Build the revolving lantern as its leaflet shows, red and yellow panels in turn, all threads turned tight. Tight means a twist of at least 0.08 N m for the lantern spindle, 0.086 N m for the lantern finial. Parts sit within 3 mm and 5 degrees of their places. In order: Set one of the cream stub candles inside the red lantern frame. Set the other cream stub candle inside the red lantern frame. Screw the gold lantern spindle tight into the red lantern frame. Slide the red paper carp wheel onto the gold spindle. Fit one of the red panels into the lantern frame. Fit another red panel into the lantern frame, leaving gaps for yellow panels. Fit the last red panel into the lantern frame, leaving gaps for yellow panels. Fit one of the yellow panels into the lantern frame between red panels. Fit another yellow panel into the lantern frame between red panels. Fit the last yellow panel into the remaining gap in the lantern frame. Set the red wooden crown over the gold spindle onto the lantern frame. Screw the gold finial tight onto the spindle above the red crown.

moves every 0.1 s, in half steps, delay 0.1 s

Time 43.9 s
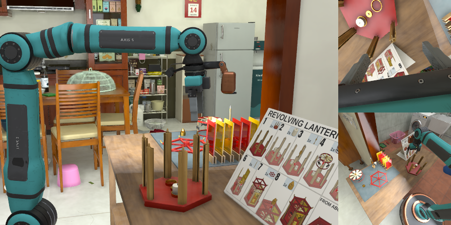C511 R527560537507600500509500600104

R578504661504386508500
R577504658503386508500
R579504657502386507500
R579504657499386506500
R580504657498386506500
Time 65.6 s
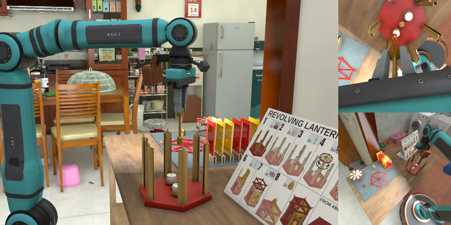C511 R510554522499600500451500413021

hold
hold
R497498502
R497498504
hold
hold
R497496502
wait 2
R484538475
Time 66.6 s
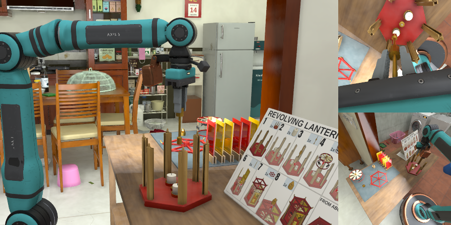C511 R510554522499600500451500413021

R474578453500498500500
R472616449
R477628462
R486620483499500498500
R492604493
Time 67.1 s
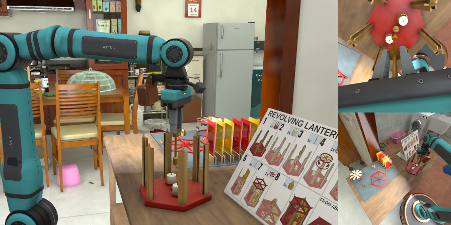C511 R506573515499600500452500412021

R495568498
hold
hold
hold
hold
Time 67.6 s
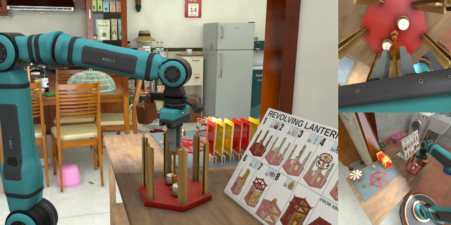C511 R506582515500600500452500412021

R498502501
R498504501
R498506501
R496508502
R496508502
R496510502
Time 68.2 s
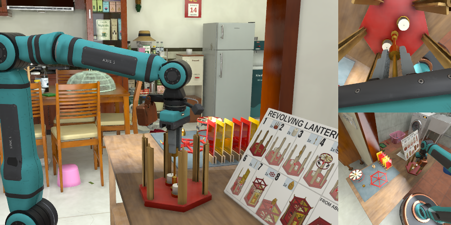C511 R506584515500600500452500412021

R498512501
R498512501
R498508501
hold
hold
R498500501500546500500
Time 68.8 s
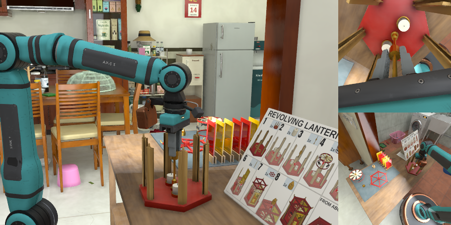C511 R506586515500600500452500412021

R498500501500592500500
R498500501500632500500
R496500501500646500500
R497500500499618502500
R497500501500574500500
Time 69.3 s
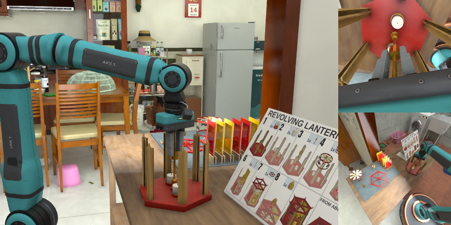C511 R506586515500600500409500459021

hold
hold
hold
hold
R498500502500546500500
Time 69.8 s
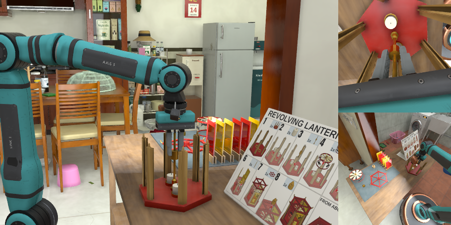C511 R506586515500600500402500480021

R498500502500590502500
R498500502500630502500
R498500502500646502500
R498500502498652502500
R498500501498652501500
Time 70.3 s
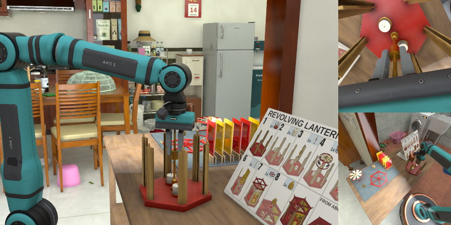C511 R505586515500600500410499543021

R498500501498652501500
R499500501500654500500
R499500502500654500500
R499500502500654500500
R500500502500654502500
